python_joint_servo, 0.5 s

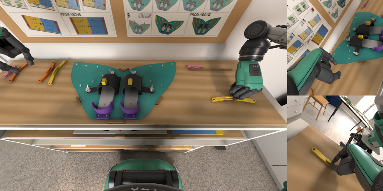R joints 114 65 -111 92 114 -113 -149, 413 -367 33, -3 1 -100, -100 5 3, 0, tips 15 38 124, 16 54 126, 6 44 68, -10 40 61, -21 40 55. L joints 99 103 -66 124 108 -70 -9, 417 350 183, 1 0 -100, -85 53 -1, 13, tips 15 -28 124, 15 -67 126, 6 -44 74, -10 -40 66, -22 -39 59. Torso joints 171. Base. Head 0 43. Camera 174 0 382, 57 0 -82, 0 -100 0
right.servo_j([1.994, 1.131, -1.934, 1.608, 1.993, -1.981, -2.601])
right.gripper.move(0.000)
right.move_thumb(0.015, 0.038, 0.124)
right.move_index(0.016, 0.054, 0.126)
right.move_middle(0.006, 0.044, 0.068)
right.move_ring(-0.010, 0.040, 0.061)
right.move_little(-0.021, 0.040, 0.055)
left.servo_j([1.733, 1.795, -1.149, 2.157, 1.885, -1.215, -0.163])
left.gripper.move(0.013)
left.move_thumb(0.015, -0.028, 0.124)
left.move_index(0.015, -0.067, 0.126)
left.move_middle(0.006, -0.044, 0.074)
left.move_ring(-0.010, -0.040, 0.066)
left.move_little(-0.022, -0.039, 0.059)
torso.move(0.171)
base.move(0.000, 0.000, 0.000)
head.move(0.000, 0.748)

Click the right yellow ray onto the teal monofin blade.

right.servo_j([2.029, 1.116, -1.901, 1.584, 2.073, -2.011, -2.491])
right.move_thumb(0.016, 0.050, 0.121)
right.move_index(0.018, 0.043, 0.121)
right.move_middle(0.007, 0.044, 0.064)
right.move_ring(-0.010, 0.041, 0.057)
right.move_little(-0.021, 0.040, 0.053)
left.gripper.move(0.012)
left.move_thumb(0.016, -0.028, 0.125)
left.move_index(0.015, -0.066, 0.126)
left.move_ring(-0.010, -0.040, 0.065)
left.move_little(-0.021, -0.039, 0.059)
head.move(0.000, 0.746)
